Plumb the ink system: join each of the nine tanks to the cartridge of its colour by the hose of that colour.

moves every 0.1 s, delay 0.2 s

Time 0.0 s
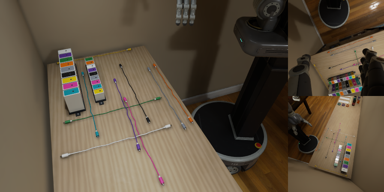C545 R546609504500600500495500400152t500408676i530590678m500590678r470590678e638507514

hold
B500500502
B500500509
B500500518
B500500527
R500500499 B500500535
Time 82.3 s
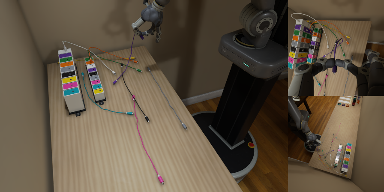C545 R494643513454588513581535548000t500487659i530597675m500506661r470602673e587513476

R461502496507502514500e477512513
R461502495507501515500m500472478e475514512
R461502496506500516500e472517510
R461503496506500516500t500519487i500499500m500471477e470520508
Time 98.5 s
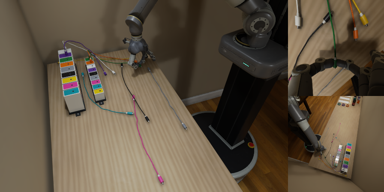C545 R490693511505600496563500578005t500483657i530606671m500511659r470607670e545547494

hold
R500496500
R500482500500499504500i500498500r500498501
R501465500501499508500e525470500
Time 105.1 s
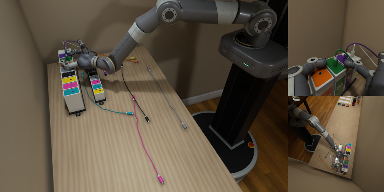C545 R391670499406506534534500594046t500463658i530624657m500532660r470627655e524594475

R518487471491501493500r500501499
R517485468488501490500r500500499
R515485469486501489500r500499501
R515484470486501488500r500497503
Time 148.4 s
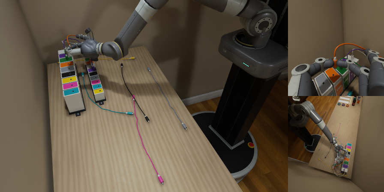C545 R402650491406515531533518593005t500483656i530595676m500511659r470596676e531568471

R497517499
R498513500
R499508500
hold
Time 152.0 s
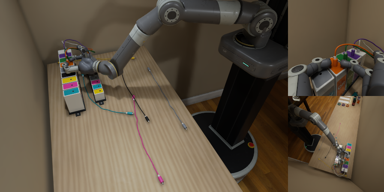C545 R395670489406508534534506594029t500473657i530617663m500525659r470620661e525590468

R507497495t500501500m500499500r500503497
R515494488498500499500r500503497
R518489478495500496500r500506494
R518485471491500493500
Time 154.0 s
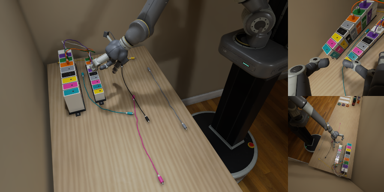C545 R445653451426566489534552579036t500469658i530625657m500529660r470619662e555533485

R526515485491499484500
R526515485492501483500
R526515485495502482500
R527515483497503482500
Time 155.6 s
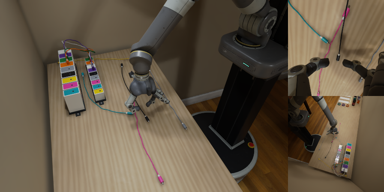C545 R499688420502600493586502551036t500469658i530625657m500529660r470619662e557542436

R504506497
hold
hold
R500500500
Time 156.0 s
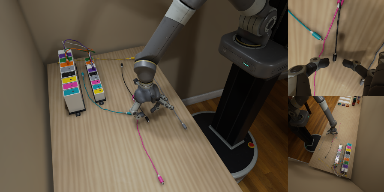C545 R503695418503600494587500550036t500469658i530625657m500529660r470619662e556545433

R500502500t500504500m500496500
R500509500500499500500t500505500m500495500
R499516499m500495500
R500518499500499500500t500503500m500495500e490511502
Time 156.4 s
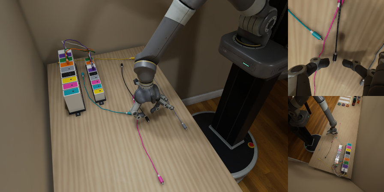C545 R503695418503600494587500550032t500471658i530625657m500527660r470619662e556545433

R500514500t500503500m500495500e492508503
R500509501t500503500m500495500
R500506500t500503500m500495500
Rt500504500m500495500
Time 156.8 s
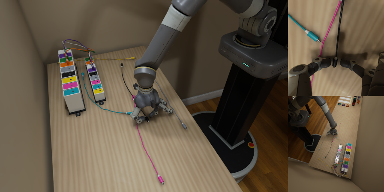C545 R503702417504600494586500551024t500474658i530625657m500521660r470619662e553550433

Rm500495500
Rt500504500m500495500
Rt500504500m500495500
Rt500504500m500495500
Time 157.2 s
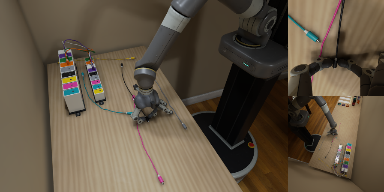C545 R503703417503600494586500551014t500478658i530625657m500515660r470619662e552551433

R500502501t500506496i500497503m500488493r500504497
Rt500514491i500493506m500477484r500501500
Rt500520486i500493506m500469474r500496503
R500502500i500492506m500470477r500492507
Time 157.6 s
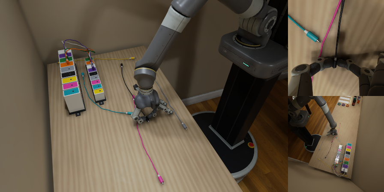C545 R503703417503600494586500551007t500481657i530624658m500511659r470621661e552551433

Rt500521488i500492506m500469477r500492506
Ri500492506r500492506
R499501499i500492506r500492506
R500496499
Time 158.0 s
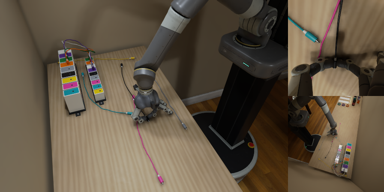C545 R503703418505600495586499551005t500483656i530621660m500511658r470616664e552551432

R499489499
R500479500t500520487i500492506m500468476r500495503
R500472500i500492505
R500480500i500492505
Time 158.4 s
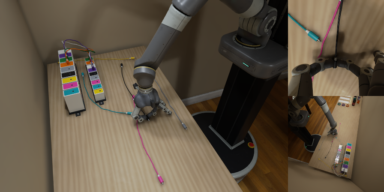C545 R503701417504600495586499551005t500483657i530615665m500511659r470610669e553550432

Ri500492505r500496502
Ri500492505r500494503
Ri500492504r500494503
Ri500494503r500494503
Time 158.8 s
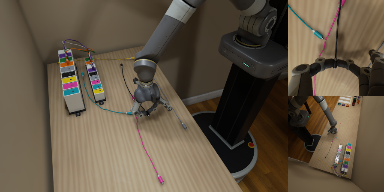C545 R503693417503600494586500551005t500483657i530604672m500511659r470605671e557544434

R500497500i500496502r500494503
R500482500i500496501
R499465501500500501500
R496455503499498504500r500497501
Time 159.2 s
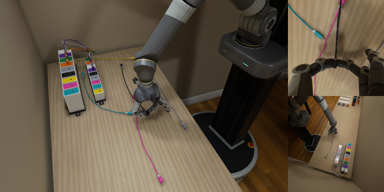C545 R503692417503600494586500551005t500483657i530597676m500511659r470598675e557544434

R493452506498497508500
R489452509498496512500
R487455510497495515500
R487460510497495516500e527473527
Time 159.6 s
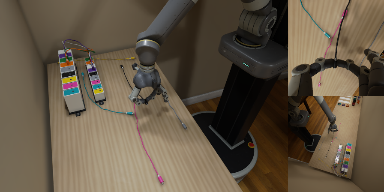C545 R500672419494599492584509554005t500483657i530594676m500511659r470594676e567532438

R485463511497495517500
R484466512497495517500
R484467512498496517500
R482469514499497518500
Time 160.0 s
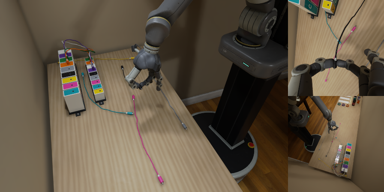C545 R494656423473595486575530559005t500483657i530594676m500511659r470594676e579520450

R480471516499497517500
R481477517500497515500
R482483516502498512500
R482486515502499511500
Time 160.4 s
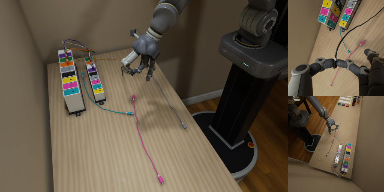C545 R484641430448583481560551562005t500483657i530594676m500511659r470594676e587514460

R476486519503499514500
R470486528505500516500
R468491530507502516500
R467495529507503516500
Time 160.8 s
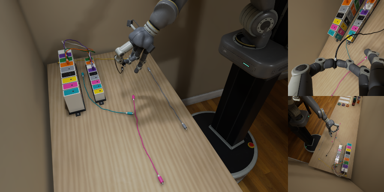C545 R474634439433572484547559566005t500483657i530594676m500511659r470594676e587513469

R468500529507505516500e476511497
R470503531507507516500e472514493
R471505528506508515500
R471505528506510515500
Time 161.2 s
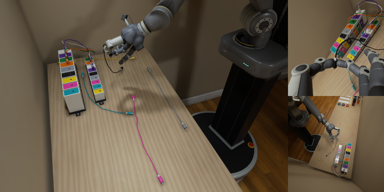C545 R459632452417555494536562570005t500483657i530594676m500511659r470594676e579516472

R471506528505511515500
R473507528504511515500
R479509527504511514500
R486513526505510513500
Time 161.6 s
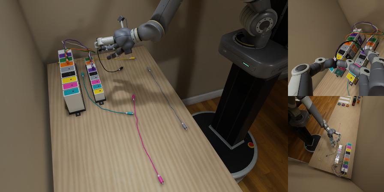C545 R446633465407536511533564570005t500483657i530594676m500511659r470594676e565525469

R493523519507509511500
R497532511510507508500
R497533507514506505500
R495530507517504502500
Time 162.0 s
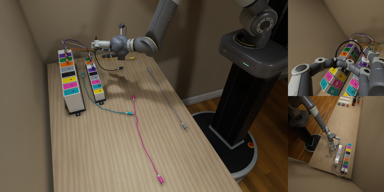C545 R440641475405518526531563571005t500483657i530594676m500511659r470594676e550538466

R494528506518502499500
R494526507517501497500
R494524506517500496500
R494523507517499494500
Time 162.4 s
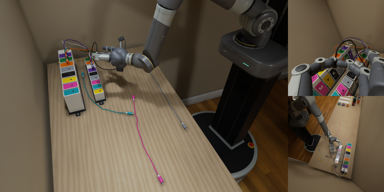C545 R438654478406508533534543584005t500483657i530594676m500511659r470594676e539554459

R493523508517499493500
R492524509516499494500
R491527511516499494500
R490529512515499494500
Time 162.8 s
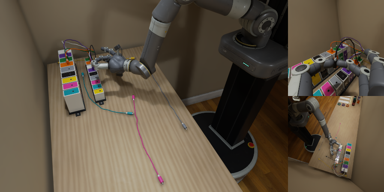C545 R435664482406507534535517592005t500483657i530594676m500511659r470594676e534565456

R490526512511499495500
R491521510506499497500
R494515508
R497510505
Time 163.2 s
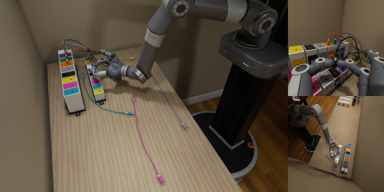C545 R430676487406507534534496594005t500483657i530594676m500511659r470594676e530577455

R498504502
hold
hold
hold
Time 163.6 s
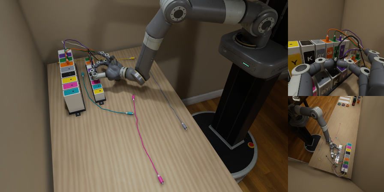C545 R428680489406507534534495594005t500483657i530594676m500511659r470594676e528582456

R500503501
R500507501500500501500
R499507501
R499506500
R501506500
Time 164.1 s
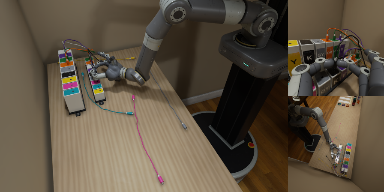C545 R428681489406507534534495594005t500483657i530594676m500511659r470594676e528584456

R501506500
R500506500
R500509500
R501513501
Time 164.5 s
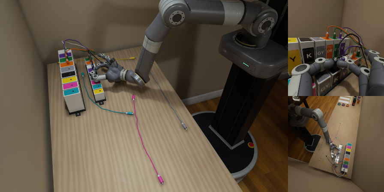C545 R428683489406507534534496594005t500483657i530594676m500511659r470594676e527587456

R501517501
R501520501
R502523501
R502519501
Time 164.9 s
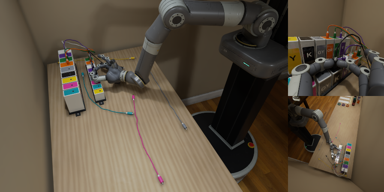C545 R428685489406505534534496594005t500483657i530594676m500511659r470594676e527589456

R502518501
R502511501
R502504501
R502503501
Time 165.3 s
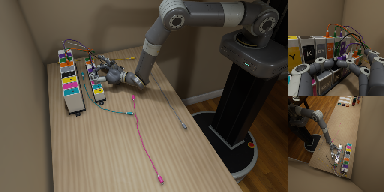C545 R428686489406506534534496594004t500483656i530594676m500511659r470594676e527590456

R501503501
hold
hold
R501502501t500511494m500482489
Rt500500499m500499500
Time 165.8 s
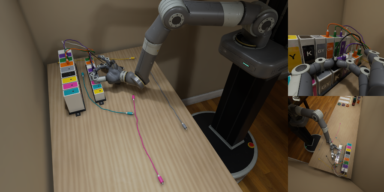C545 R428686489406507534534496594004t500483657i530594676m500511659r470594676e527589456

Rt500499500m500501500
R500501501t500498500m500502500
Rt500497500m500503500
R500500501t500493500i500509496m500509500r500509496
Rt500485500i500519490m500516500r500519490
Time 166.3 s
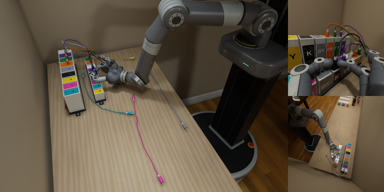C545 R428686489406507534534496594009t500480657i530594676m500513659r470594676e527589456

R501499499t500484501i500518490r500519489
R508497494t500486501i500516490m500508501r500515490
R514495488498500499500i500512491r500512491
R517490479493501494500t500502500i500510492r500510492
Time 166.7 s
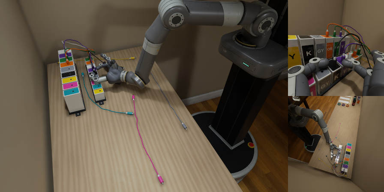C545 R429686489406507534534496594038t500467657i530612667m500527659r470612667e527589456

R519486472487502490500t500506500
R520482468482502486500t500507501r500503497e521441493
R521480468480502483500
R526477478488499480500t500502500i500501499
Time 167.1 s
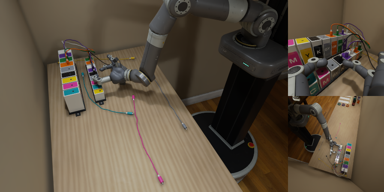C545 R437681479408522534535505593039t500466657i530623658m500529660r470624658e531576454

R531475493499493477500r500504497
R533477506508487477500
R533482515514484478500r500502498
R530490519517482479500r500501499
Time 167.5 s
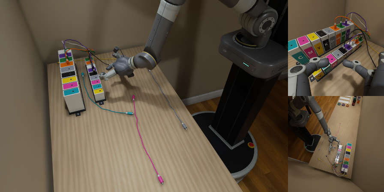C545 R449672471418551525532505595036t500469658i530624657m500529660r470623658e544548456

R527496519517481479500
R525500520515480479500
R523503520514479479500
R522506520513478479500
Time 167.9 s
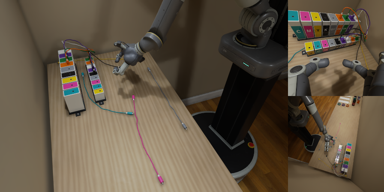C545 R463668479431569519501475597036t500469658i530625657m500529660r470625657e555534460

R521507518511477480500
R521507519510477481500
R521507519509476481500
R520508518508475481500
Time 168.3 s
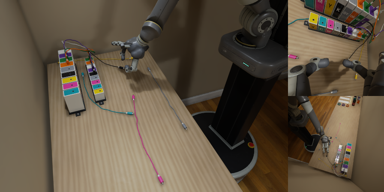C545 R473671487448585513460462583036t500469658i530625657m500529660r470625657e559529466

R521508518506474482500
R522508519505473483500
R522508520504473484500
R523511519504473484500
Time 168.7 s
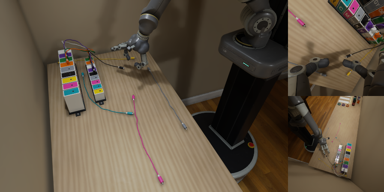C545 R483675495469595508422470555036t500469658i530625657m500529660r470625657e560528479

R524513520504472485500
R527518522503472486500
R529525523503473487500
R525527520503480490500
